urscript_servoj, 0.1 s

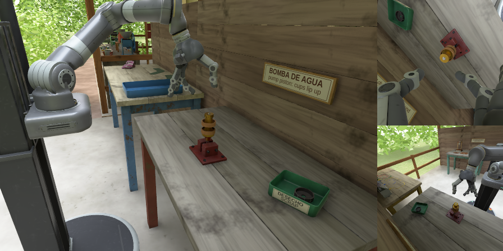R joints -49 59 -106 116 49 89 124, 566 -181 1118, 38 -14 -91, -65 67 -37, 69, tips 0 -48 175, 30 124 157, 0 45 178, -30 125 157. Torso joints 762. Camera 184 -966 1334, 36 85 -40, 92 -38 1
servoj([-0.8484, 1.0325, -1.8441, 2.0259, 0.8569, 1.5460, 2.1574])
rq_move(139)
set_thumb([0.000, -0.048, 0.175])
set_index([0.030, 0.124, 0.157])
set_middle([0.000, 0.045, 0.178])
set_ring([-0.030, 0.125, 0.157])
set_torso([0.762])

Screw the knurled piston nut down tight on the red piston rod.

halt
